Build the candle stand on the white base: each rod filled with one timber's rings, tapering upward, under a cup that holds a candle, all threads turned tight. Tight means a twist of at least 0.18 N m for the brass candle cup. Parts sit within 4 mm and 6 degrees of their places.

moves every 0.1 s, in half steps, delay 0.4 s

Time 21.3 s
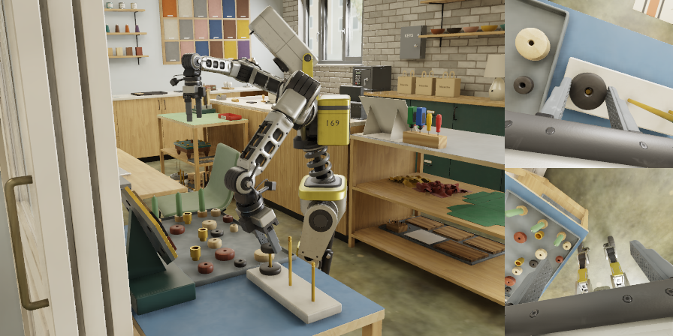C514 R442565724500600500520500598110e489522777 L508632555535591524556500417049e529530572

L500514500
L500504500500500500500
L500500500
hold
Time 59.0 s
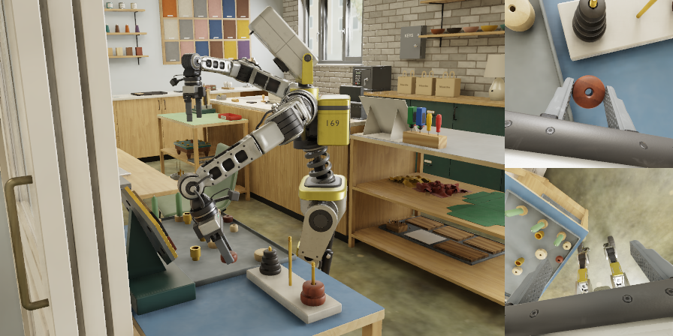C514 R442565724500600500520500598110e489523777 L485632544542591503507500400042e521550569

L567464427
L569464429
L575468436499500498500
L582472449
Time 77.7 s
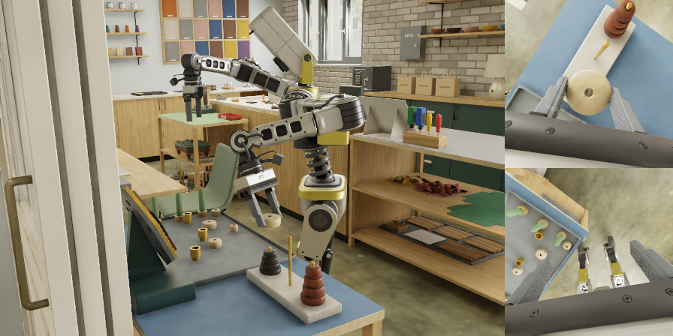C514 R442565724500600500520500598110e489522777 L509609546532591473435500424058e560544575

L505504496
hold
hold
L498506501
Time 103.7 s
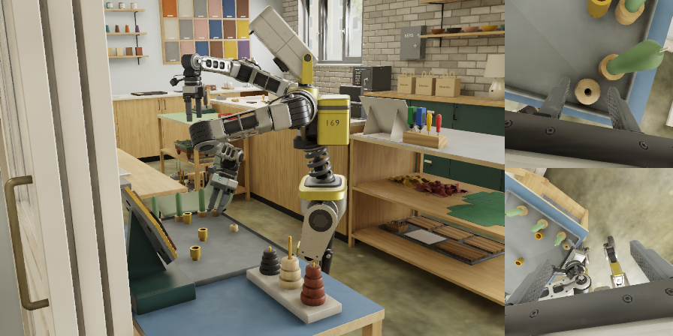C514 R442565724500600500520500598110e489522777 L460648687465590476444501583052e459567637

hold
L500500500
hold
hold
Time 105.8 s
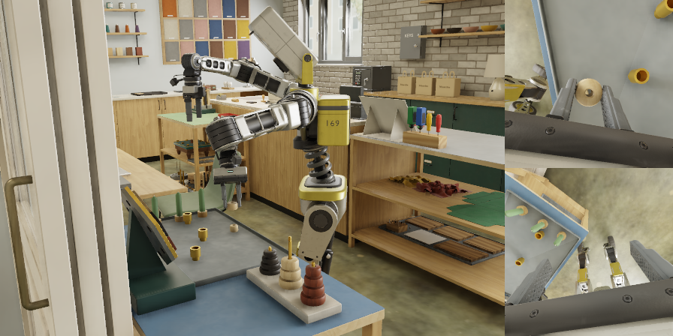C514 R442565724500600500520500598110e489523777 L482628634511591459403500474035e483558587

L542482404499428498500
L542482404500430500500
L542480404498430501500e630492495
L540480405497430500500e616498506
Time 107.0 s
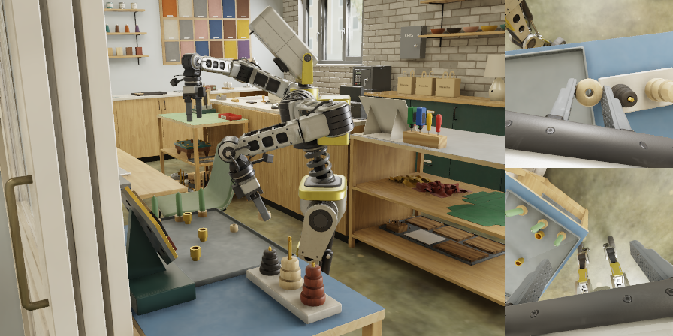C514 R442565724500600500520500598110e489523777 L507616575541590510523501403035e552548572

L529484404500432500500e488498497
L530486408500434500500
L525496427499448498500
L515506450497466500500
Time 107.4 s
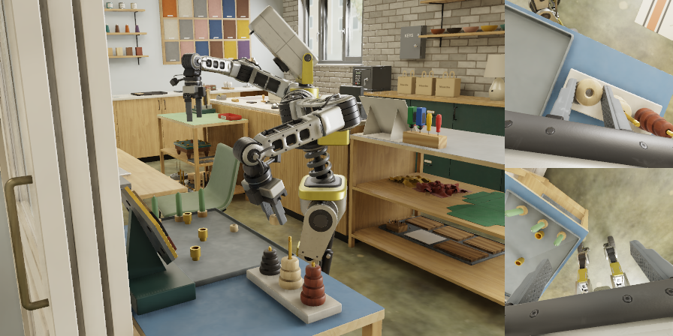C514 R442565724500600500520500598110e489522777 L514611554531590530569500428035e557544573

L506508475497484500500
L502504493500494500500
hold
hold
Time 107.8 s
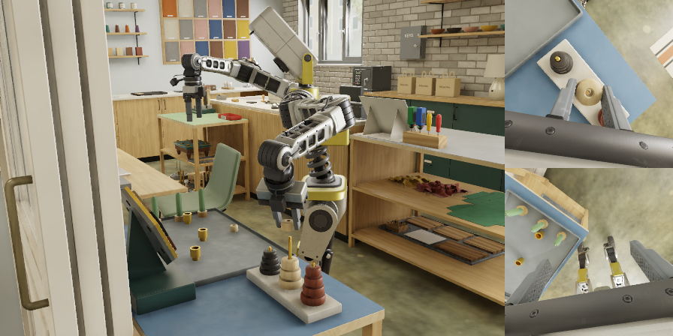C514 R442565724500600500520500598110e489523777 L519609537515590540593500464035e553545572

L499506498
L499512498
L500516500
L500518500
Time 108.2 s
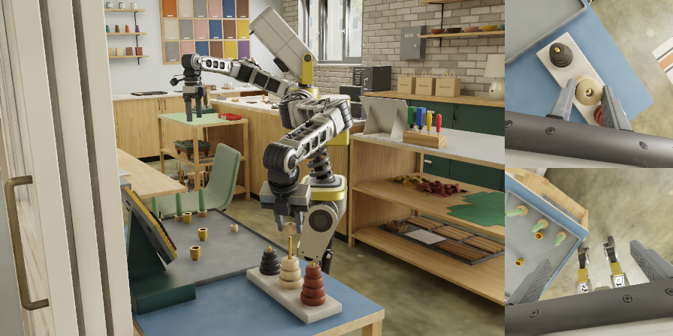C514 R442565724500600500520500598110e489523777 L520610535513591540595500469035e551546572

L500528500
L500538500
L500546500
L500548500
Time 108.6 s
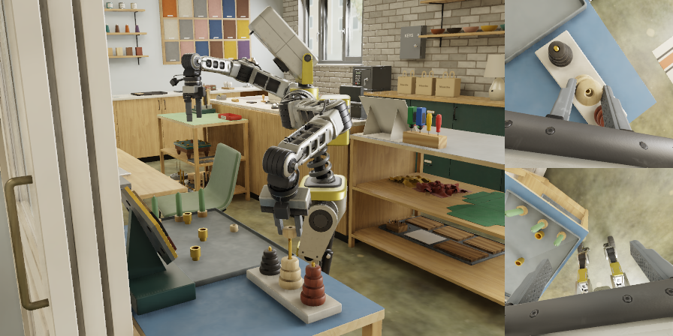C514 R442565724500600500520500598110e489523777 L519613535513591540595500468035e551547571

L500540500
L500530500499500498515
L500516500
hold
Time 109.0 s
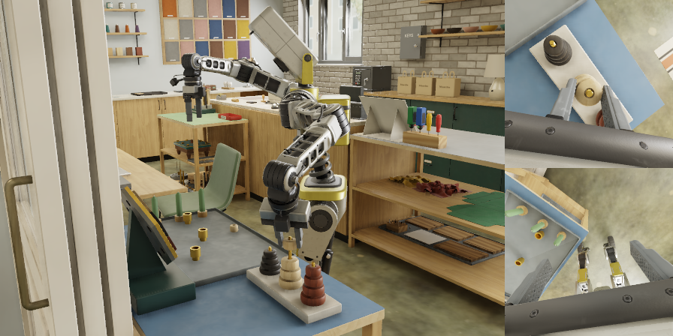C514 R442565724500600500520500598110e489523777 L520621535513590540595500468035e549550571

hold
hold
hold
L500478500
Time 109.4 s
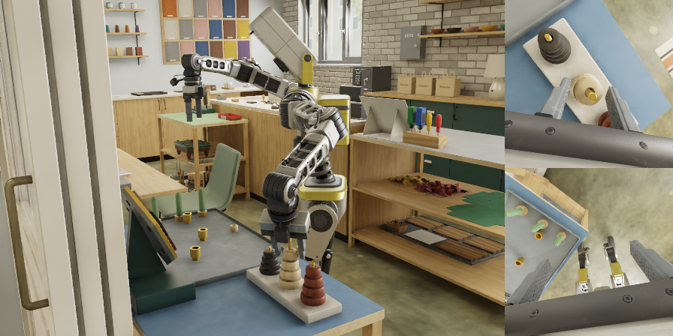C514 R442565724500600500520500598110e489523777 L519627535514591540595500468050e547552570

L500452500
L498426507500502500500
L495412519
L486416541500506500500
L478432563501512502494
L470464582501514502500e532468515
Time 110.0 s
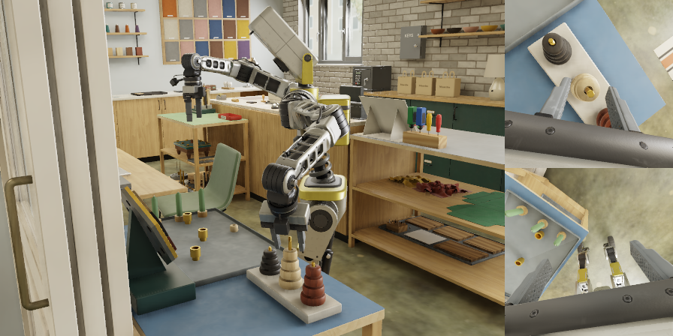C514 R442565724500600500520500598110e489523777 L519620535514591540595499468050e549550571

L466492593502516499500e527478515
L465512598502516499500e520494510
L464524597501516502500
L466528596501516502500
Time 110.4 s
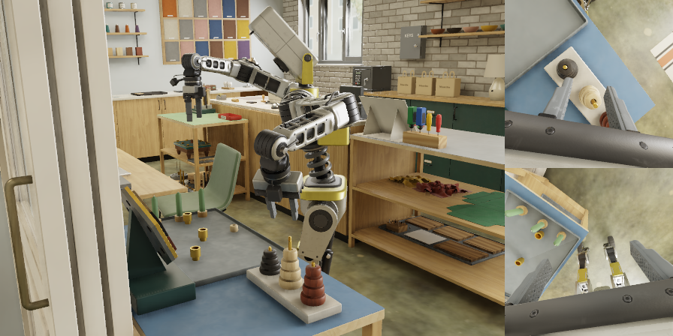C514 R442565724500600500520500598110e489523777 L516604545516591539593500462044e557543573

L466528596503516500500
L464528597503516500500
L466528596500516500500e476512488
L466526596500514500500
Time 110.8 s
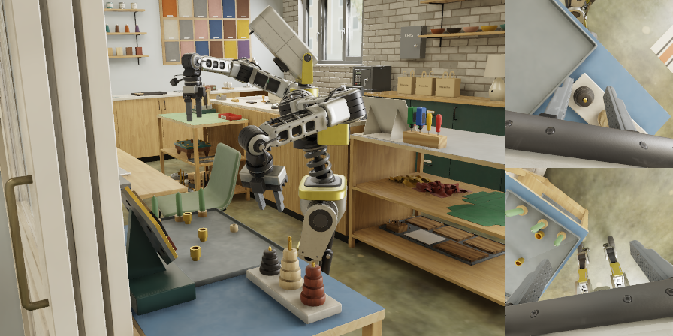C514 R442565724500600500520500598110e489522777 L509606566521591536587500451044e561540576

L464526594501514502500
L464526594503516500500
L467526594502516499500
L466526596500516500500
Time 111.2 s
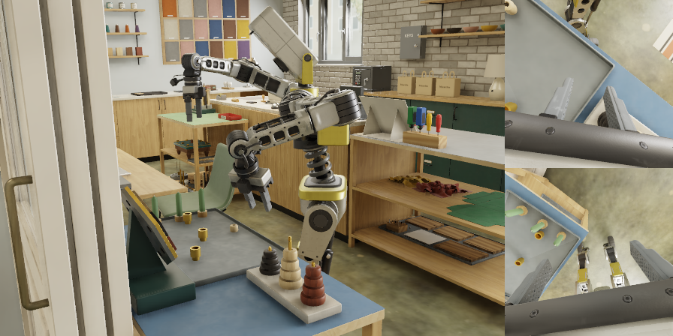C514 R442565724500600500520500598110e489523777 L502612586525591533581499441044e557541574

L464526594501516502500
L464526594501516502500
L466526593501516502500
L466526593500516500500
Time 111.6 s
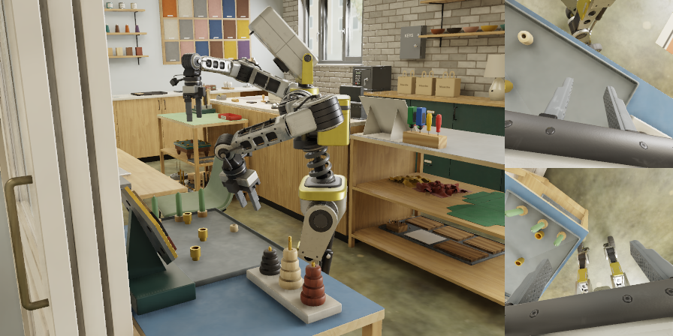C514 R442565724500600500520500598110e489523777 L494618607530590531573499432044e545543570

L466530593500516500500
L469544583501514502500
L475556568501510502500e412532531
L485556542500506500500
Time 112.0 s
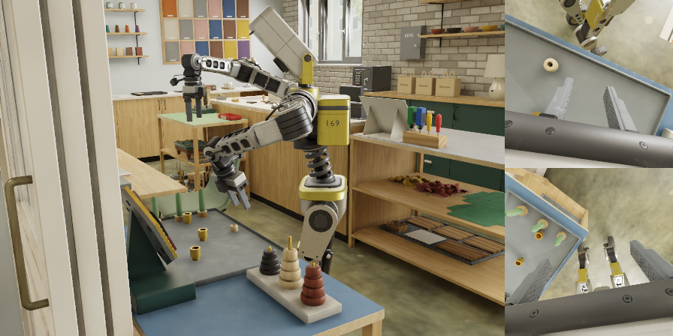C514 R442565724500600500520500598110e489523777 L486625630533591526563499422044e519551570

L491546517
L498528504
hold
hold
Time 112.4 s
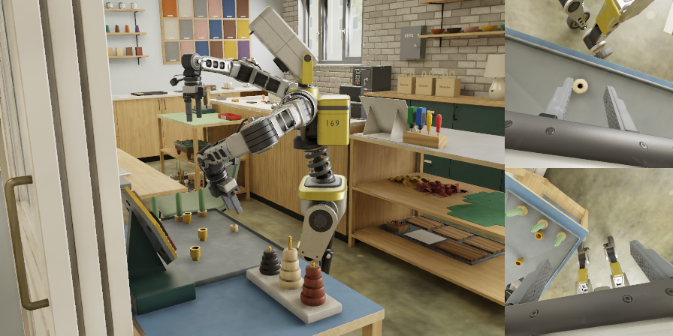C514 R442565724500600500520500598110e489523777 L481634644535591524557500418044e502558575

hold
hold
L500524500
L500548500
L502554499
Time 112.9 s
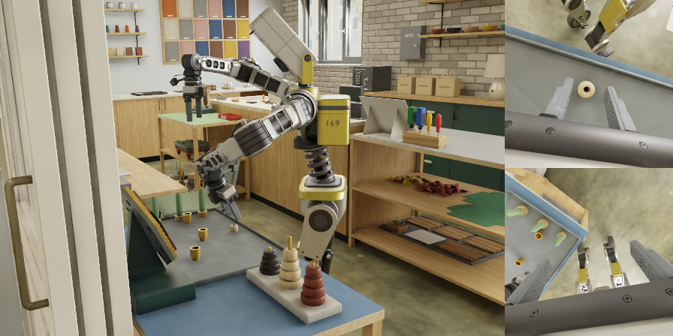C514 R442565724500600500520500598110e489523777 L481639645535591524556500417044e498560577

L500544500
L500524500
L500508500
hold
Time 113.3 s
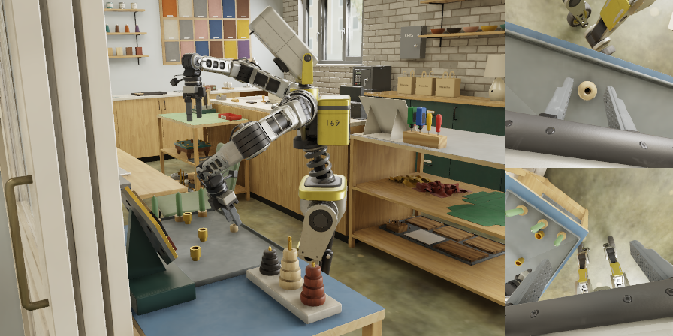C514 R442565724500600500520500598110e489523777 L481645645535591524556500417044e497562578

L500500500500500500477
hold
hold
hold
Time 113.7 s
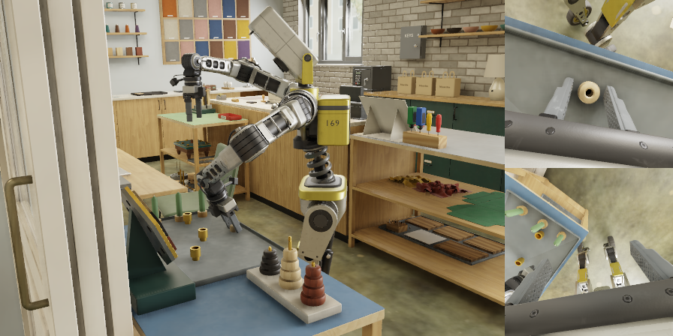C514 R442565724500600500520500598110e489523777 L481650645535591524556500417044e495564579

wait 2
L504480489
L509460475
L518452448
L528454422
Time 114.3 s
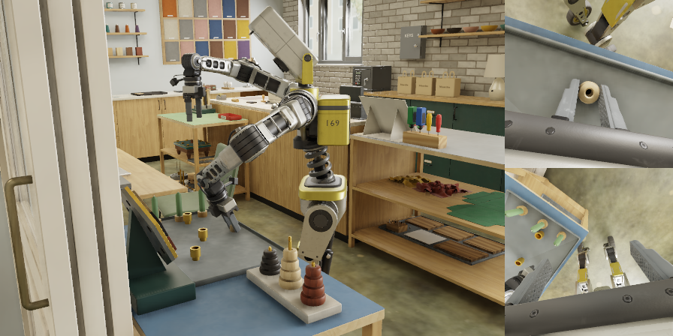C514 R442565724500600500520500598110e489523777 L481650645535591524556500417027e495564579

L534458407
L537466405
L537470405
L534470404
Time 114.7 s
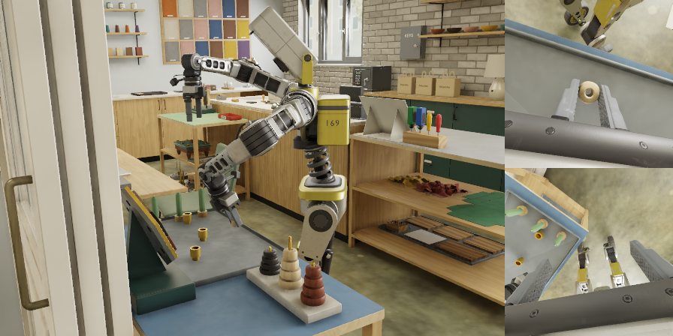C514 R442565724500600500520500598110e489523777 L484641635535591524556500417027e507557573

L534468404e584468497
L536470403e581474503
L536470403
L536470403
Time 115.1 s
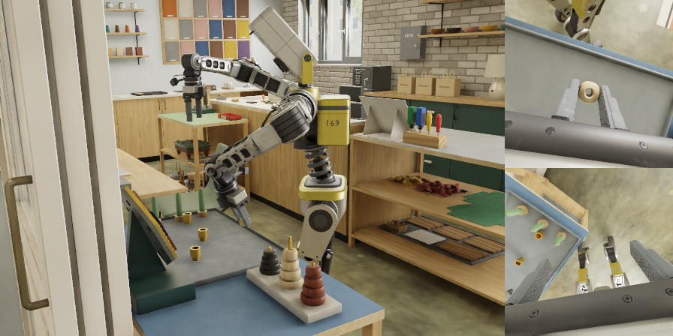C514 R442565724500600500520500598110e489523777 L492633614535591524556500417027e527548569

L536470403
L534470404
L533468403e539490510
L536468403
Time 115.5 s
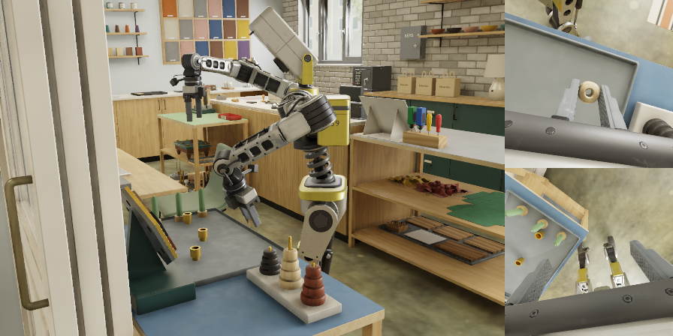C514 R442565724500600500520500598110e489523777 L498627595535591524556500417027e540544569

L536470403
L536470403
L534470404
L536470403
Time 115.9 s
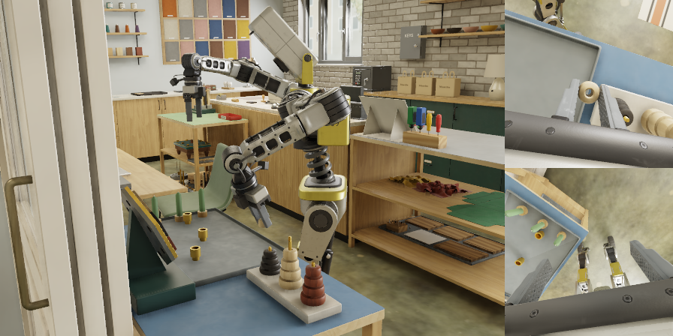C514 R442565724500600500520500598110e489523777 L506620574535591524556500417027e550539572

L534472404
L533476409
L526488429
L516500452
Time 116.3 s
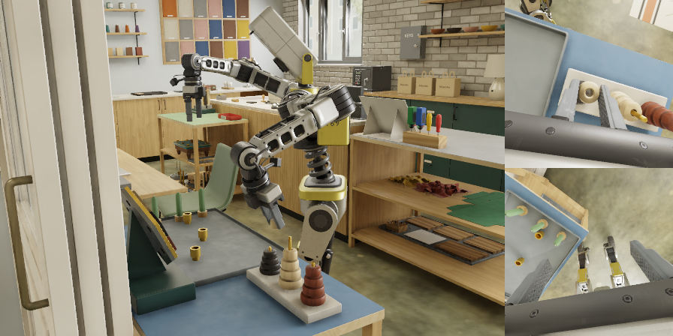C514 R442565724500600500520500598110e489523777 L514613551535591524557500418027e552538573

L509504475
hold
hold
hold
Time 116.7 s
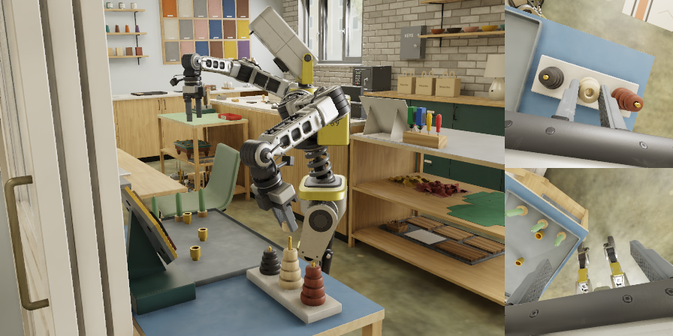C514 R442565724500600500520500598110e489523777 L520610536535591524557500418027e549538572

L498506501
L498512501
L500516500
L499518498
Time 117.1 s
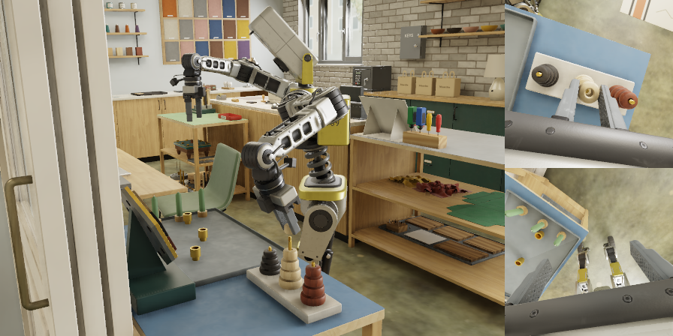C514 R442565724500600500520500598110e489523777 L520610534535591524556500417027e548539571

L499520498
L500522500e502516499
L500524500e499512498
L500526500e497508500
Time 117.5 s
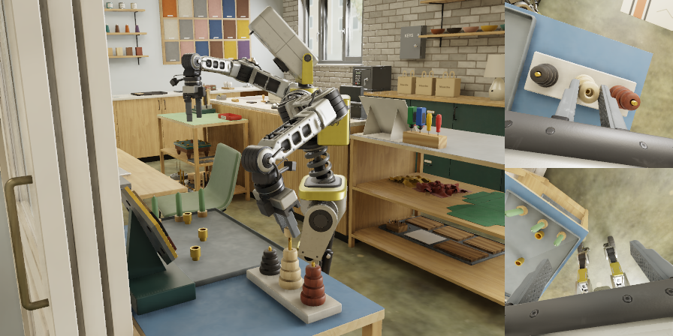C514 R442565724500600500520500598110e489523777 L520613534535591524556500417027e547540571

L500524500
L500518500500502500515
L500508500
hold
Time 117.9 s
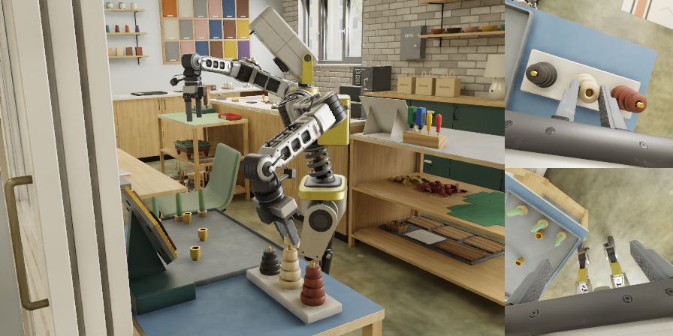C514 R442565724500600500520500598110e489522777 L520618534535591524556500417027e546542571

hold
hold
L500500500
hold
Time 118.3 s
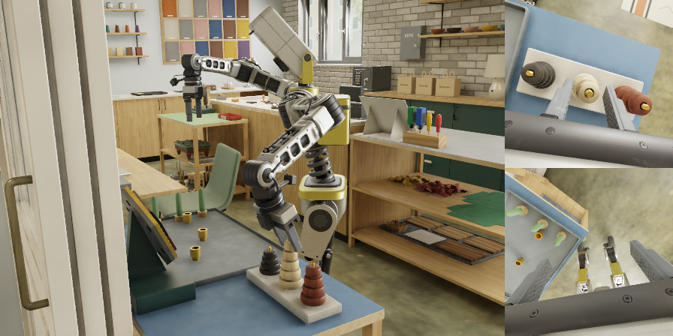C514 R442565724500600500520500598110e489522777 L520621534536590523556500417042e546543570

hold
L489482493
L477460487500498500500
L459440489500496503500
L443432499498494504504
L434448526495486504500
L432474556494480505500
L438498579493476508500
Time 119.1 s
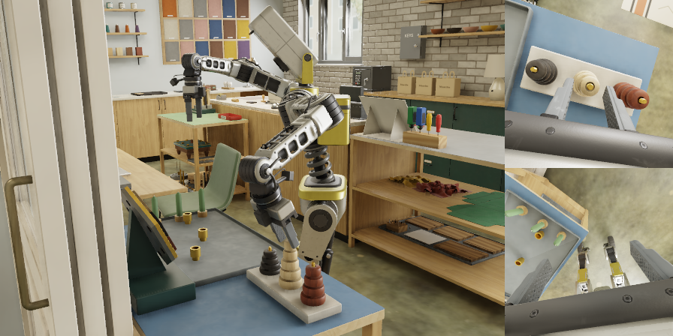C514 R442565724500600500520500598110e489522777 L517615532535591524556500417042e543542570

L443514590493476511500
L447522592492476509500
L447526592493476508500
L447526592493474508500
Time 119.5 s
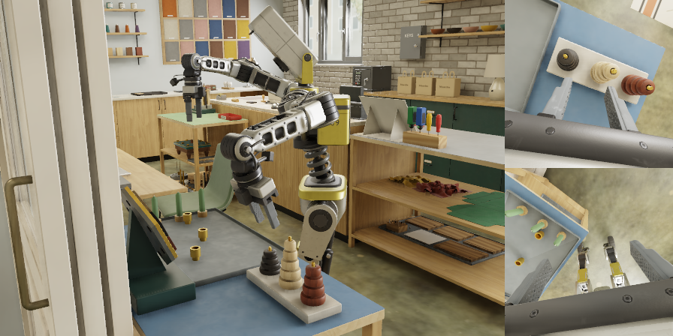C514 R442565724500600500520500598110e489522777 L504606538530592524564499423046e543541570

L447524592492474509500e499510498
L449524591491476507500
L449524591491476507500
L449524591492476506500
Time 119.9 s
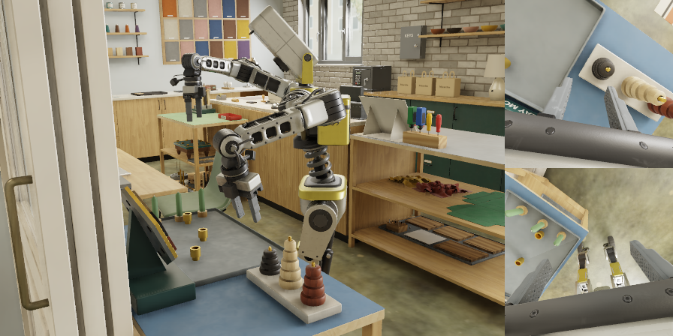C514 R442565724500600500520500598110e489522777 L493610558520595522576499435046e547540571

L449524591491476505500
L448524589489474506500
L448522589489474506500
L451522589490474503500
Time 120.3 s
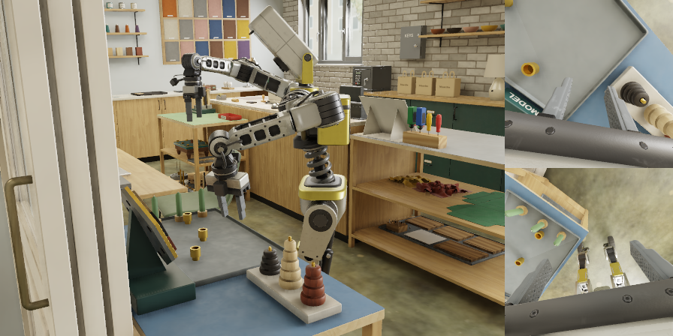C514 R442565724500600500520500598110e489522777 L482615577511598518587500450046e545541571

L451524589490476503500
L449524588490476503500
L451526587490474503500
L458540579491476502500
